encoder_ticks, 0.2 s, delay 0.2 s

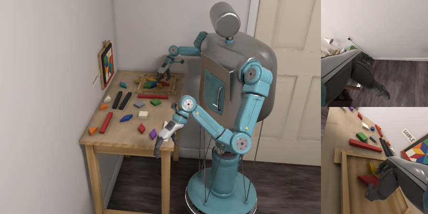R joints -48 30 59 106 90 -66 -58, 176 -548 29, 0 2 -100, 97 26 0, 22, tips 17 21 107, 17 72 108, 6 44 69. L joints 37 26 -23 119 12 -107 44, 507 242 148, 0 0 -100, -95 -31 0, 96, tips 15 12 123, 21 -106 124, 4 -106 125. Torso joints 306. Base. Camera 966 1262 1052, -33 -78 -53, -92 39 0
1496,2387,2718,3251,3071,1302,1389,22,17,21,107,17,72,108,6,44,69,2470,2346,1785,3403,2190,828,2551,96,15,12,123,21,-106,124,4,-106,125,306,0,0,2048

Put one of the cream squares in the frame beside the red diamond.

1498,2374,2726,3372,3036,1261,1449,35,15,12,111,16,81,112,6,44,74,2470,2346,1785,3403,2190,829,2551,96,15,12,123,21,-106,124,4,-106,125,306,0,0,2048
